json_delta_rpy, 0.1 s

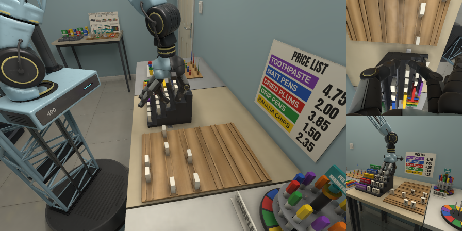R 574 148 170, 5 4 -100, -91 -41 -6, 22, tips 0 -23 176, 30 124 158, 0 21 178, -30 123 159. Base. Camera 748 -404 525, -23 76 -61, 96 27 -3

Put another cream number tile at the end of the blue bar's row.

{"arm": {"position": {"x": 2.4, "y": -20.2, "z": -9.4}, "rotation": {"roll": -0.3, "pitch": 0.0, "yaw": 0.1}}}
